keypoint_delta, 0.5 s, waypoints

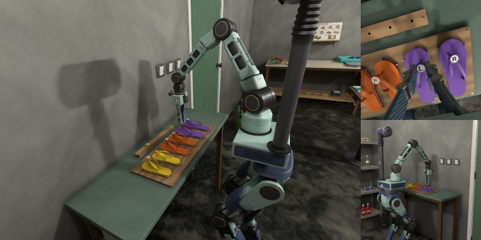R -22 524 1072, 1 100 0, 47 0 88, 21. Base. Camera 612, -2 44 90, 100 6 0

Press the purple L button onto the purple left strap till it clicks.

R502518499510500519490500482 B500500500
